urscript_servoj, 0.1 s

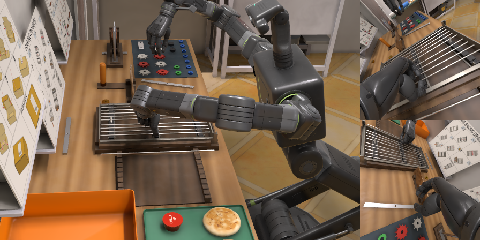R joints 125 76 -81 102 115 -81 -19, 474 -333 971, 0 0 -100, 63 77 0, 22, tips 15 28 124, 24 65 125, 6 65 125, -10 40 66, -21 40 59. L joints 134 32 -124 86 155 -59 -59, 521 83 868, -16 -2 -99, -1 100 -2, 5, tips 18 -33 107, 18 -61 108, 6 -44 74, -10 -40 66, -22 -39 59. Torso joints 130. Base. Camera 639 1454 1803, -12 -83 -54, -99 11 5
servoj([2.1740, 1.3277, -1.4171, 1.7840, 1.9987, -1.4219, -0.3371]) # right
rq_move(197) # right
set_thumb([0.015, 0.028, 0.124]) # right
set_index([0.024, 0.065, 0.125]) # right
set_middle([0.006, 0.065, 0.125]) # right
set_ring([-0.010, 0.040, 0.066]) # right
set_little([-0.021, 0.040, 0.059]) # right
servoj([2.3394, 0.5559, -2.1719, 1.5045, 2.7098, -1.0288, -1.0264]) # left
rq_move(243) # left
set_thumb([0.018, -0.033, 0.107]) # left
set_index([0.018, -0.061, 0.108]) # left
set_middle([0.006, -0.044, 0.074]) # left
set_ring([-0.010, -0.040, 0.066]) # left
set_little([-0.022, -0.039, 0.059]) # left
set_torso([0.130])
set_base([0.000, 0.000, 0.0000])

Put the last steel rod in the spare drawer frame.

servoj([2.1781, 1.3260, -1.4204, 1.7839, 1.9987, -1.4219, -0.3352]) # right
rq_move(196) # right
set_ring([-0.010, 0.041, 0.065]) # right
set_little([-0.022, 0.039, 0.059]) # right
servoj([2.2610, 0.6766, -2.0572, 1.4977, 2.6903, -1.0829, -1.0693]) # left
rq_move(242) # left
set_thumb([0.018, -0.032, 0.107]) # left
set_base([0.000, 0.000, -0.0001])
